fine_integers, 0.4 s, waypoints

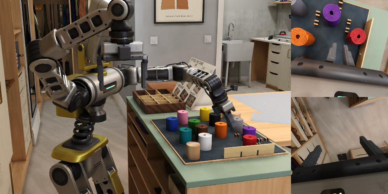R 379 -413 391, 0 0 -100, 81 59 0, 110. L 601 186 115, 38 27 -89, 58 -82 0, 18. Base. Camera 816 -1290 602, -38 89 -24, 92 39 -1
37863,-41328,39058,14257,27988,28,11000,60101,18603,11476,-27827,-8895,-6827,1817,0,0,0

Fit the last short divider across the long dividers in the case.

37859,-41328,39046,14263,27993,36,11000,68124,10591,11325,-27497,-8666,-7785,1817,-1,-1,-2
